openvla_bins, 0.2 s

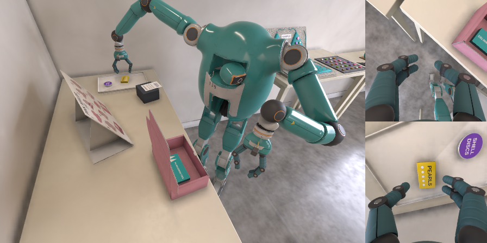R -422 -362 1326, -4 76 65, -99 3 -10, 67, tips 0 -43 145, 12 41 146, -12 41 146. L 225 173 674, -23 87 43, -83 -40 38, 33, tips 0 26 145, 12 -24 146, -12 -24 146. Base. Camera 699, 4 -75 -66

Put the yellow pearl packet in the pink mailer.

126 144 144 128 128 128 135 128 128 128 128 128 128 128 128 128 128 128 128 128 128 128 66 128 128 128 128 128 128 128 128 128 128 128 128
